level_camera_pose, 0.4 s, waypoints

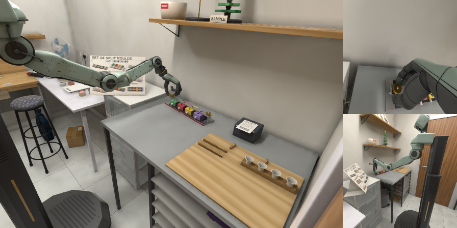R 22 517 1257, 0 100 -1, 99 0 13, 36, tips 19 29 148, 31 84 150, 8 83 149, -13 49 79. Base. Camera 594, 2 48 88, 100 -3 0
R506629564500600499599500513036t500500500i500500500m500500500r500500500 B500500500

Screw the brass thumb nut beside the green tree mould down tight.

R506629564499600500577500563036i500501500
